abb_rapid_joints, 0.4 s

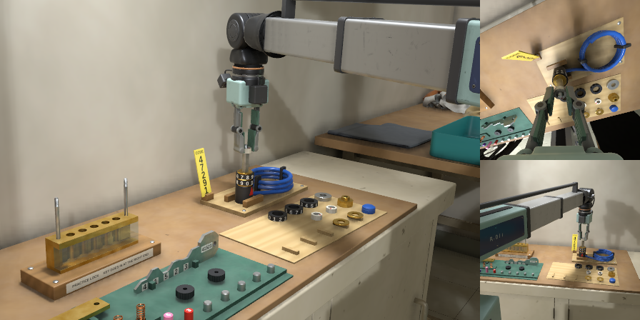R joints 23 90 195 193 -1 -91 -4, 830 -327 135, -1 -1 -100, -31 -95 1, 21. Torso joints 600. Base. Camera 159 579 412, 58 -77 -27, -79 -61 4
MoveAbsJ [22.6,90.3,194.9,192.7,-0.6,-90.8,-4.4], vmax, fine, tool0;
g_MoveTo 20.9;
Set_torso [599.7];
Set_base [0.0,0.0,0.0];

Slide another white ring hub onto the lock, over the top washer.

MoveAbsJ [22.7,88.5,194.2,192.0,-0.3,-88.6,-4.5], vmax, fine, tool0;
g_MoveTo 12.7;
